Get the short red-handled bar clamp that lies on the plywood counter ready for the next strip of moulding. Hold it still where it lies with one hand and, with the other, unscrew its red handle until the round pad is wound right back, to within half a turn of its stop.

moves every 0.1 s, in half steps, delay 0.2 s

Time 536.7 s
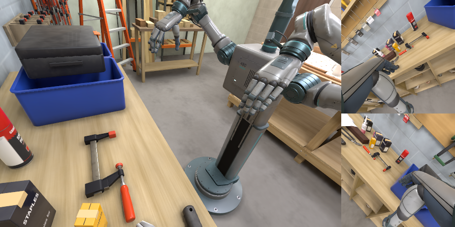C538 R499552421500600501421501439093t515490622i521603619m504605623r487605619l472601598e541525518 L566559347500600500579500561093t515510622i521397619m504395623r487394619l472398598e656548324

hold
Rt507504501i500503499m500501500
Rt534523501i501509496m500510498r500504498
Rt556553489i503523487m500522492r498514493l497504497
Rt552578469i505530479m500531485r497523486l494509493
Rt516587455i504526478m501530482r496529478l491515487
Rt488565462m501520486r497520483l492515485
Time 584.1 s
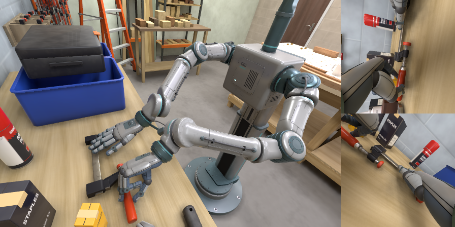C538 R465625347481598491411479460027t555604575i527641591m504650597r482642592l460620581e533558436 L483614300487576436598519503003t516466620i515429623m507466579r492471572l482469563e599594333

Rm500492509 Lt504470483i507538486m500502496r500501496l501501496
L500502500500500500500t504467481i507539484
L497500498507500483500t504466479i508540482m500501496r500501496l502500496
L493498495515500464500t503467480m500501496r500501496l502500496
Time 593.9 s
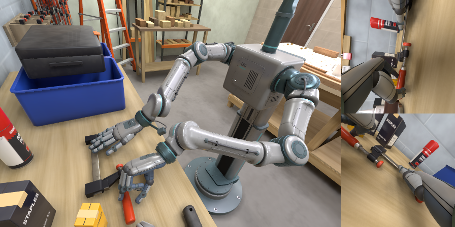C538 R465625347480598491411478460026t555604575i527641591m503649597r482642592l460620581e533558436 L483614300481572434596527501012t514473623i515427623m506464587r491468578l482468570e602597333

Lt504469481i508542481m500502496r500501496
Rm501494507 Lt504471483i508542481m500502496r500501496l502500496
Lt504473484i508539482m500502496r500501496l501501496
Lt502482491i505527487m500501496r500501496l501501496
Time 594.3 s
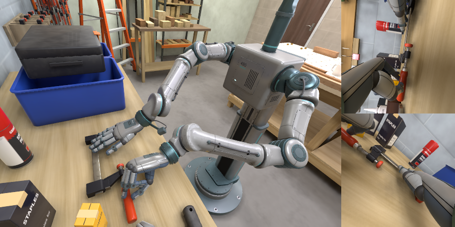C538 R465625347480598491411478460026t555604575i527641591m505649598r482642592l460620581e534558436 L483613301476569432595532500000t516460619i515436622m506466583r492469575l483469566e604600333

Rm500494506 Lt501486495i504520491m500501496r500501496l501501496
Rm500493507 Lt500493499i502512495m501501496r500501496l501500497
Rm500494506 Lt500499501i501506498m501501496r500501496
L491520492508498481500t500504502i501503499m501501496r500501496l500499499
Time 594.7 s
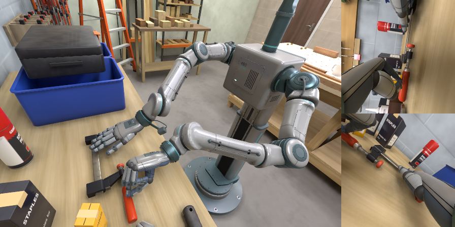C538 R465624347481598491411479460026t555604575i527641591m505650597r482642592l460620581e533558436 L483612301476569432594533500000t517454616i517445621m506465579r492471571l483470561e604600333

L489518488516498463500t499506503i500502500m500501496r500500496l500499499
L489516488524498448500t499507503i500501500m500501496l500499500
L489516488525498442500t499510504i499496501m499499507r500498507l500499509
L491516489524498444500t499508502i499497500m499497509l499499509
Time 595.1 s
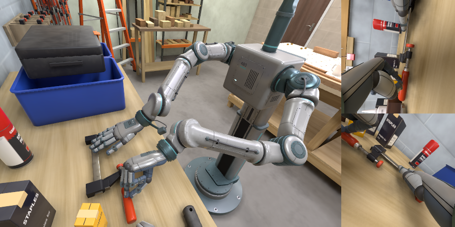C538 R465625347481598492411479460026t555604575i527641591m505650597r482642592l460620581e533559436 L483612301485575435598521502000t516456619i516442621m507466576r492472567l483470558e599595333

L495518489521498456500
Rm500494507 L497520491516498470500i500497500m500498506r499499503
L500522493r499499503l500499502
L503522495503500492500m500500503l500499502
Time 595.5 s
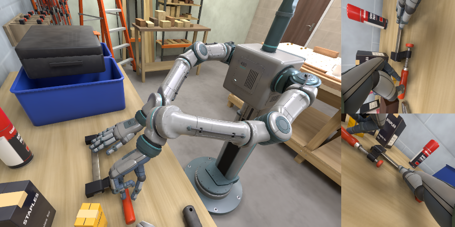C538 R465625347481598491411479460026t555604575i527641591m505650597r482642592l460620581e534559436 L482611301514584448599485502000t515466622i516438622m506464583r492470574l482469566e582579341

Lr500500502l500499502
L502524494l500499502
L502524494r500500501
R497504498500500500500 L497504498500500500500l500500502
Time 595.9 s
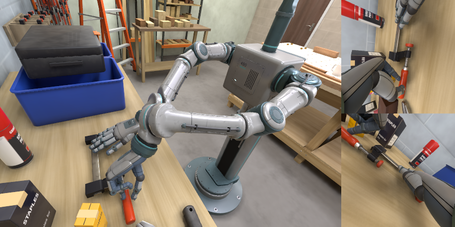C538 R465625347481598491411479460027t555604575i527641591m504650597r482642592l460620581e534559436 L482611301518585450598480502001t515467622i516437622m506464587r491469577l482468568e578575345

Ll500500501
L498508496
Ll501500501
R500506500
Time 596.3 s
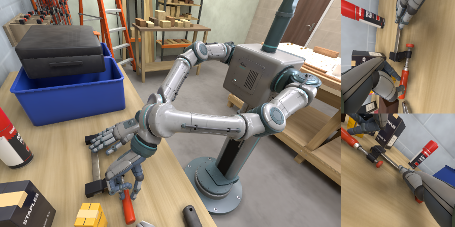C538 R465624347480597491411478460026t555604575i527641591m504649598r482642592l460620581e534558436 L481611301518585450598481502002t515467622i516437622m506464587r491469578l482467570e579576344

Rm501496504 Lt500504500i499497500
R501508498m500496504 L499504497499500504500t500512500i499486500
R501512498 L501504496495498511500i499484500
Rm500497504 L502504497489498524500i500488500
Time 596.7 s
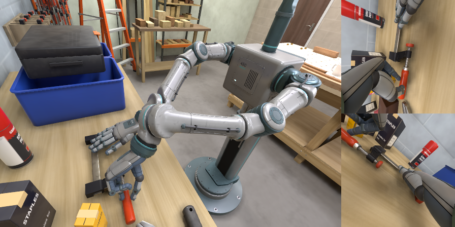C538 R465624347480597491411478460026t555604575i527641591m504648599r482642592l460620581e534558436 L481611301518585450598480502002t515467622i516436622m506464587r491469579l482468570e579575345

Rm501496504 L503504502483500539500i500499500
R502508501 L507506505480502547500i500503500
L507508505480502547500i500498500
L504512505484502540500i500503500
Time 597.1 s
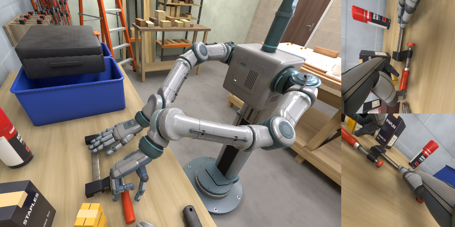C538 R465625347479597491411477460027t555604575i527641591m504650597r482642592l460620581e534558436 L481612300503582443600499504020t515478622i515422623m506463587r491469579l482468570e589585337

Rm501495506 L499514504488502528500t500498501i500506500e533546501
L499516502491500516500t501501500m500500499r500500499e517534507
L499516502t500499500i500506500m501500500e507520507
L498510499t500489500i501509499m501500500e501510506
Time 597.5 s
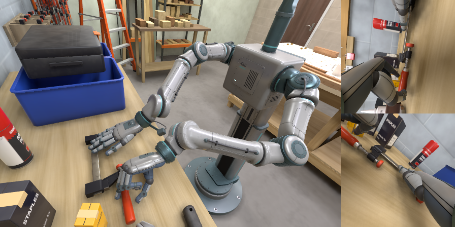C538 R465625347479597491411477460027t555604575i527641591m504650596r482642592l460620581e534558436 L482613300480572433596528501019t515478622i515426623m506464587r491469579l482468570e601597333

L498510499m500500501
Lt502493498i501512498m500501499r500500498l500500499
L499508497t503483492i504526493m500502496r500501496l501501497
Lt504472484i507540484l501501496
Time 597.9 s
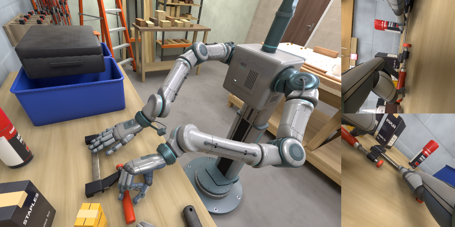C538 R465625347479597491411478460027t555604575i527641591m505650596r482642592l460620581e534558436 L482615300478570432595531501008t514471622i515432623m507463587r491469579l482468570e602600334

Lt504471484i508542481m500502496r500501496l502501496
Rm500494507 L499506497507500486500t504470484i509544479m500502496r500501496l502500496
L496504495516500467500m500502496r500501496l501500496
L494504491520498453500t503472485i509543480m500501496r500501496l501501496
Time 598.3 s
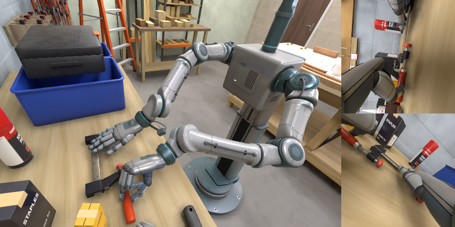C538 R465625347479597491411477460027t555604575i527641591m505650596r482642592l460620581e534558436 L481615300478570432595532501000t516465619i515435623m507466583r491469575l483469566e602600334

L492504490524498444500t502474486i508540481m500501496r500501496l500501496
L494506491525500447500t500480491i506534487m500501496r500501496l501500496
L496508492520500458500t500485494i505529490m500501496r500501496
L500508493516500467500t499490496i503520494l500500499
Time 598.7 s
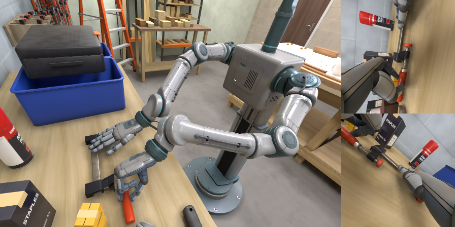C538 R465625347479597491411477460027t555604575i527641591m505650597r482642592l460620581e534558436 L481614300501582442600501504000t517465619i515436623m507467578r492471571l483469561e589587337

L505508493509500480500t500496499i501507499m500500501r500500501l500500501
L505510493503500492500t500501500i500499500m500499503r500499502
Rm499494507 L506510495497498508500t500503500i500498500l500500502
L507510497491500520500t500504500i500497500
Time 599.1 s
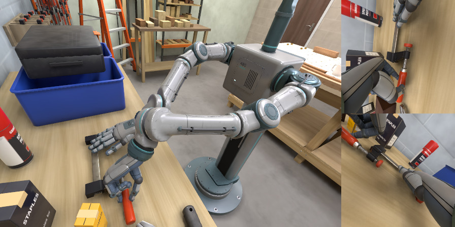C538 R465625347479597491411477460027t555604575i527641591m505650597r482642592l460620581e534558436 L480614301520585451598478502000t517466620i515435623m507468575r492472568l483469558e576574348

Rm499494506 L508508498488500528500e565552438
L508506503483500539500
Rm500495505 L507506507478502550500
Rm500495506 L507504507478502550500
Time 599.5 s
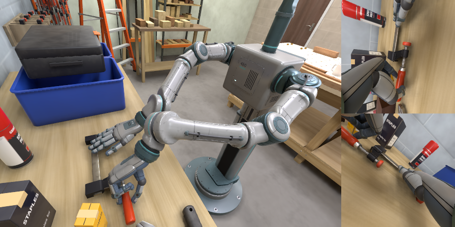C538 R465625346479597491411477460027t555604575i527641591m504650597r482642592l460620581e534558436 L481615300510584446600491504006t516470620i515430623m507467578r492471570l483469560e585582339

Rm500494507 L504504508481502545500t498500502i500503500m499497509r500498508l499498511e558572497
Rm500494507 L502504504489502526500e531558512
L500506500496500509500
L498506499499500502500t500498501
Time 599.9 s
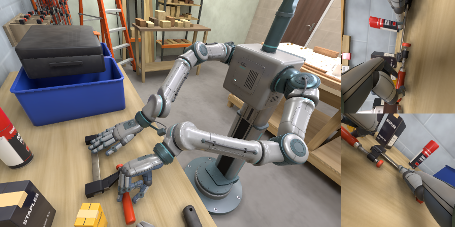C538 R465625347479597491411477460027t555604575i527641591m504650597r482642592l460620581e534558436 L482615300481572434596527502007t516470620i515430623m507467580r492470572l483469562e601596333

L499504497501500498500t502498499i501506499r500500499l500500501
L496502495507500483500t503486495i503519496m500501497r500501496l500501498
L493500493515498464500t505473487i506535489m501502496l501501496
L491498492521498452500t506465480i509544481m501502496r500501496
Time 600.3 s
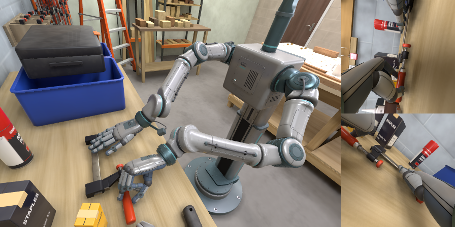C538 R465625347479597491411477460026t555604575i527641591m504650597r482642592l460620581e534558436 L482615300478570432595531501006t514468621i515431623m506464586r492468579l482468570e602600334

L491500492524500444500m500502496r500501496l502500496
L493502493522500450500t504466481m500502496r500501496l502500496
L495504494517500461500t503469484i508540483m500501496r500501496
L499504494512500472500t501479491i504527492m500501498r500500498l501500499
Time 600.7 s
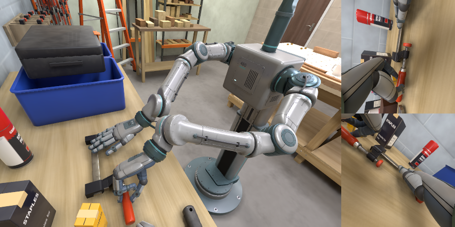C538 R465625347479597491411477460027t555604575i527641591m505650597r482642592l460620581e534558436 L481614300504582443600498503000t516465620i515434623m507466582r492470574l483469566e588586338

L501506496506498485500t500495498i501506499m500499501r500500501l500500502
Lt500501500i500498500m500499503r500499502l499500502
L503508495501500498500t500503499i500497500
Lt500503500i500498500l500500501
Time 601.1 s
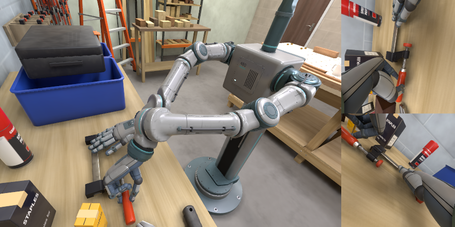C538 R464625347479597491411477460027t555604575i527641591m505650597r482642592l460620581e534558436 L480614300521585451597477502000t516466621i515434623m507467579r492470572l484469563e575573349

Lt500503500
hold
L498504499498500503500
L500504500494500513500
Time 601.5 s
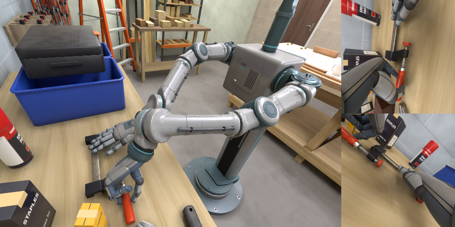C538 R465625347479597491411477460027t555604575i527641591m504650597r482642592l460620581e534558436 L481615300522585452597476502005t516468620i515430623m507466582r492469574l483469565e575573349

R502510501 L503504499491500523500
L504504501487502530500e567550442
L507504505480502542500
L507508507479500551500
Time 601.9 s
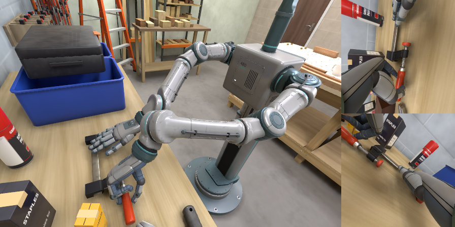C538 R465625347479597491411477460027t555604575i527641591m505650597r482642592l460620581e534558436 L481615300514584448599486503006t516469620i515430623m507466582r492469574l483469565e582580342

L504506508480502550500
Rm499493507 L503504507482502541500t499500502i500501500m500497505r499499504l499499506e548572504
L501504503489502524500
L498506499497500508500t500499502
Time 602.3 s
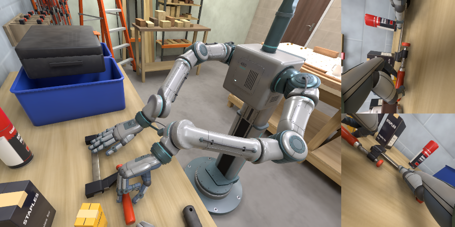C538 R465625347479597491411477460027t555604575i527641591m504650597r482642592l460620581e534558436 L482615300486575435598521503007t515469620i515429623m507466582r492469574l483469565e599593332

Lt501501501i500503500
Rm499492508 L498506496502500494500t502491497i502514498m500501498r500501498l501500499
Rm499493507 L495502494509498480500t504477489i504529492m500502496r500501496l501500497
L491500492516498463500t506466480i508542483m500502496l502501496
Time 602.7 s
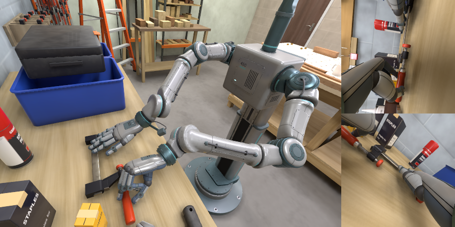C538 R465625347479597491411477460027t555604575i527641591m504650596r482642592l460620581e534558436 L482615300477570432595532501007t513468622i515429623m507463587r491468578l482468570e602599334

Rm499494507 L491500492521498449500t505467480i508542481m500502496r500501496l502501496
Rm499495507 L491500492524498444500t505467481i508542481m500502496r500501496l502500496
L493502493523500453500m500502496r500501496l501500496
Rm499492509 L495504494518500464500t504469482i508542482m500501496r500501496l501501496
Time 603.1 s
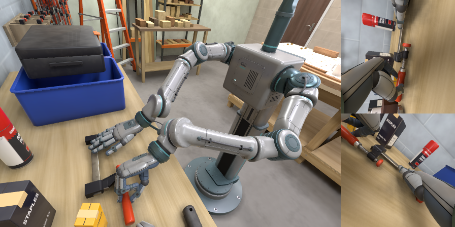C538 R465625347479597491411477460027t555604575i527641591m504650596r482642592l460620581e534558436 L481615300497580440600507504000t515463620i515433623m507465582r491469575l483469566e592590336

L499506494511500474500t502482491i504525493m500500499r500500499l500500499
Rm500491510 Lt500498500i500502500m500499502r500500502l500500502
Rm500492508 L502508497499500502500t500502500i500498500
Rm499493507 L505508496494500515500t500503500i500498500
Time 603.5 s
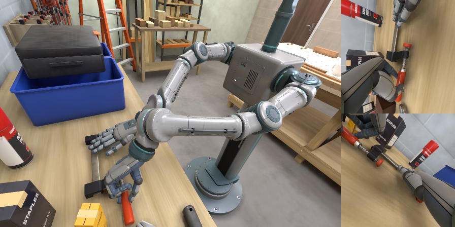C538 R465625347479597491411477460027t555604575i527641591m504650597r482642592l460620581e534558436 L481614300520585451598478502000t515463620i515432623m507467578r492470571l484470561e576574348

L504508498491500523500
L506506499486500531500
R502508501m499492508 L507506505478500546500
Rm500492509 L507506507478502553500
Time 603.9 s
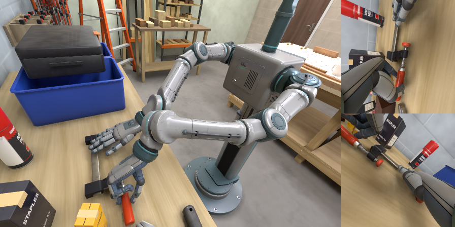C538 R464625347479597491411477460027t555604575i527641591m504650596r482642592l460620581e534558436 L481615300513584448599487503004t515466620i515428623m507466581r492470574l483469564e582580341

Rm500492509 L506506509480502550500i500502499
Rm500491509 L503502507483502539500t500504502i501507500m499498506r500499504l499498507e546560500
Rm500492508 L501502503491502520500t501492498i503519497m499499504r500499502l499499505
Rm500493508 Lt503478491i505533491m500500499r500500498l500499501
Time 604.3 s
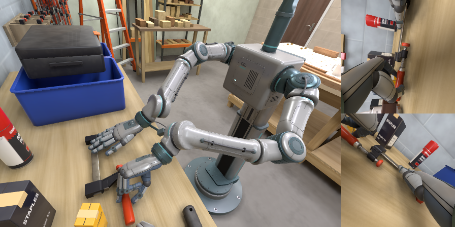C538 R465625347479597491411477460026t555604575i527641591m504650597r482642592l460620581e534558436 L482615300485575435597522503005t515466620i514428623m507466581r492470574l483469564e599594333

L498504499t505465481i508544481m500502496r500501496l501501496
Rm499492508 L498504499502498494500t505466480m501502496r500501496
Rm500492508 L496502495509498477500t505466480i509543480m500501496r500501496l501500496
L493500493518500459500t504467481m500501496r500501496l501500496
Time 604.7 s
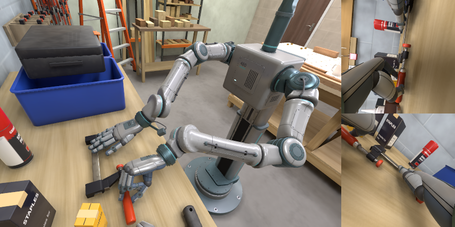C538 R464625347479597491411477460026t555604575i527641591m504650597r482642592l460620581e534558436 L482615300478570432595531501000t516465620i515433623m506466582r492470575l483469566e602599334

L490500490524500448500t504470483i508541483m500501496r500501496l501500496
L491502489524500444500t503472485i507538485m500501496r500501496l501500496
L494504491520500453500t502474487i506535487m500501496r500501496
L495506494517498465500t502478489i506532489
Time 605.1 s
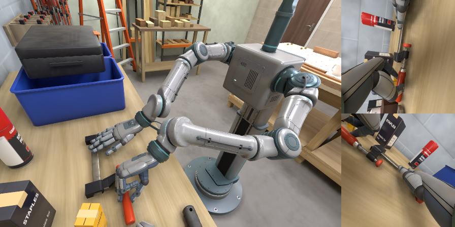C538 R464625347479597491411477460026t555604575i527641591m505649597r482642592l460620581e534558436 L481614300498581441600505503000t516464620i515433623m507467578r492471570l483469561e591589336

Rm499492509 L499506494511498476500t500489496i502516497m500500499r500500499
Lt501500500i500499500m500500502r500499502l500500502
L503508495t500502500i500498500
Rm499493508 Lt500503500i500497500
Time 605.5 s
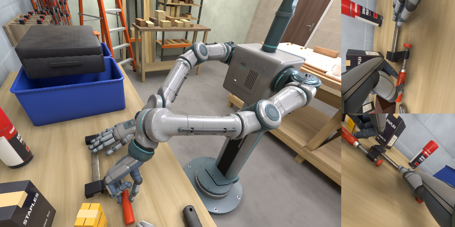C538 R464625347479597491411477460026t555604575i527641591m505649597r482642592l460620581e534558436 L480614300520585452598478502000t516464620i515433623m507468574r492472567l484469558e576574348

Rm499493508 Lt500503500
hold
hold
Rm499491509 L498506499497500505500
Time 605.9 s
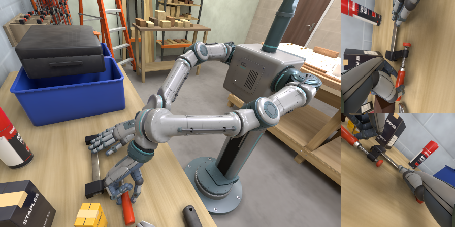C538 R465625347479597491411477460026t555604575i527641591m504650597r482642592l460620581e534558436 L481615300521585452597477502004t516467620i515429623m507468576r492471569l483469560e575573349

L500506500491500516500
L504504501489502524500
Rm499493507 L506504502485502536500
L507504505480500547500
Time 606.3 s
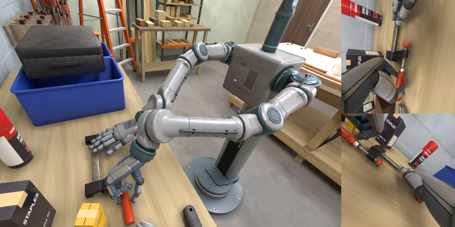C538 R464625347479597491411477460026t555604575i527641591m504649598r482642592l460620581e534558436 L481615300517584449598483503005t516468620i515429623m507468576r492471569l483469560e580578344

L507504507478500553500
Rm500493507 L503504509480502550500
L501504506485502536500t499500502i500501500m499496510r499498508l499498511e541558504
Rm500493508 L499504502
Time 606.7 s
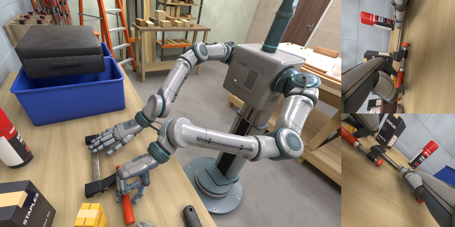C538 R464625347479597491411477460026t555604575i527641591m504649597r482642592l460620581e534558436 L482615300490577437599516504005t516468620i515428623m507468576r492471569l483469560e597592333

L498506499498500503500t500499501
Lt501494498i501512499m500499502r500499500l500500502
L496504495505500489500t504481491i504526494m501501497r500501496l501501498
L493500493512500472500t505469482i507540485m501502496l501501496
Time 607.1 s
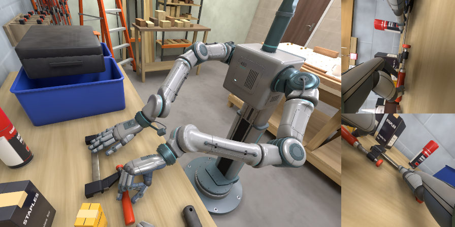C538 R464625347479597491411477460027t555604575i527641591m504650597r482642592l460620581e534558436 L482615301478570432595531501006t514467622i515428623m506464586r491469578l482468569e602599334

L491500492518498456500t505468481i508542482m500502496r500501496
L492502490523498445500t504467481i508542482m500502496r500501496l501501496
L492502490523498445500m500502496r500501496l501500496
L496504492521500456500m500501496r500501496l501500496
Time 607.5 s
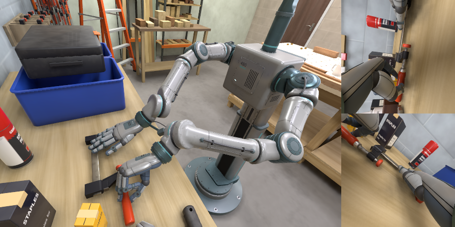C538 R465625347479597491411477460026t555604575i527641591m504650597r482642592l460620581e534558436 L481615300491578438599514503000t517463620i515432623m507466582r491470575l483469566e595592335

L497506493517500465500t503474486i507536487m500501497l501500497
L499508494510500478500t501489495i503516497m500500499r500500499l500500501
Lt500501500i500499500m500499502r500499502
L505510496497498505500t500503500i500498500
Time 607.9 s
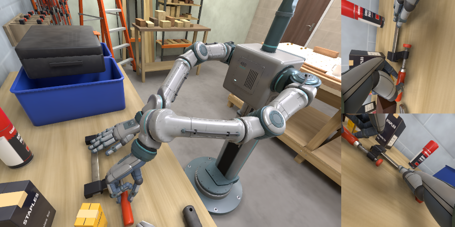C538 R464625347479597491411477460027t555604575i527641591m505650597r482642592l460620581e534558436 L480614300518585450598481502000t516461620i515431623m507467578r492471571l483469561e578576346

L507510497492500519500t500503500i500499500l500500502
L506508499489500526500m500500501
L506506502484500537500
L507504505479502548500
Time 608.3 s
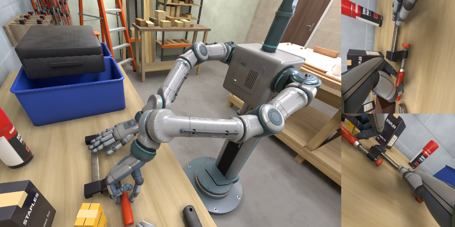C538 R464625347479597491411477460027t555604575i527641591m504650597r482642592l460620581e534558436 L481615300515584449599484503003t516464620i514427623m507466580r492470573l483469563e581579343

L507504507478502550500
L506504509480502547500t499503502i500504500m499498506r500499505l499499506e564566488
L501504506487502533500t499500501i501510499r500499504l499498507e538554505
Lt501486495i503524495m500499501r500500501l500499503
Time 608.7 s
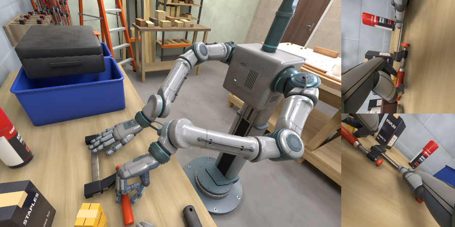C538 R464625347479597491411477460027t555604575i527641591m504650597r482642592l460620581e534558436 L482615300489577437599517503004t516465620i514427623m507466581r492470573l483469563e597593333

L498504499498500503500t504472486i506537488m501501496r500501496l501500497
Lt505467480i508542482
L498502496506500485500m500502496r500501496l502500496
L493500495514500466500t504468481i507542482m500501496r500501496l501500496
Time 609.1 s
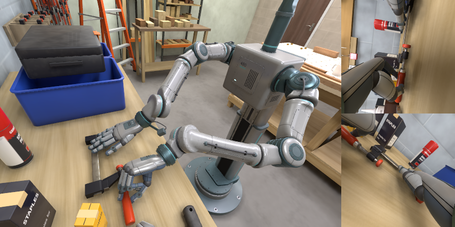C538 R464625347479597491411477460026t555604575i527641591m504650597r482642592l460620581e534558436 L482615300477570432595532501000t516464620i515432623m506465583r492469576l482468567e602600334

Rm500492507 L491500492520498453500m500501496r500501496l501500496
L491500492523498445500t504470482m500501496r500501496l501501496
L491500492524500448500t504471483i508541482m500501496r500501496l501500496
Rm499491508 L495504494518500459500t503472484i507541483m500501496r500501496
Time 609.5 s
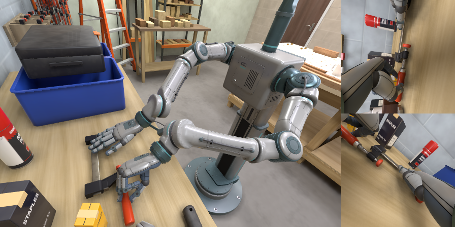C538 R464625347479597491411477460026t555604575i527641591m505650597r482642592l460620581e534558436 L481615300493579439599511503000t516462619i515432623m507466578r492471571l483469562e594592335

Rm499491509l501498502 L497504493514500469500t502478489i505531490
Rm499492509 L501506496508500481500t501492497i502511498m500500501r500500501l500500501
Rl500499500 L502508497t500501500i500499500m500499503r500499502
Rm499492509l500501498 L504510498496500509500t500502500i499498500l500500502
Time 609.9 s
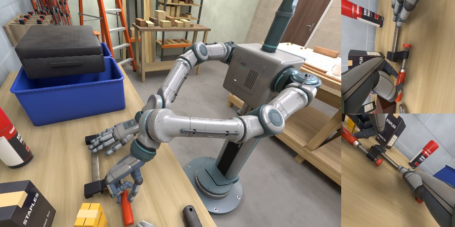C538 R464625347479597491411477460026t555604575i527641591m505649597r482642592l460620582e534558436 L480614300519585451598480502000t516462619i516432623m507467574r492472567l484469558e577575347

L504508498491500520500t500502500m500500501
Rm499491509l500501499 L506506499488500528500
L506506502482500541500e579560443
Rm500491510 L507506505476500552500
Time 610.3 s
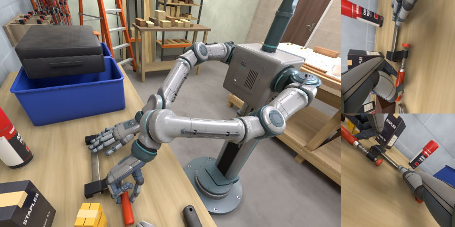C538 R464625347479597491411477460026t555604575i527641591m504649597r482642592l461620581e534558436 L481615300515584448599485503002t516464620i515427623m507467577r492471569l483469559e581579342

L507508507479502551500
L503504509482504544500t499502503i500503500m499497510r499498509l499499511e556570497
Rm500493508 L501502506488502528500t500493498i502517497m499497509r499498507l499499510e529556510
L499504502t502478490i504533491m500499503r500499502l500500505
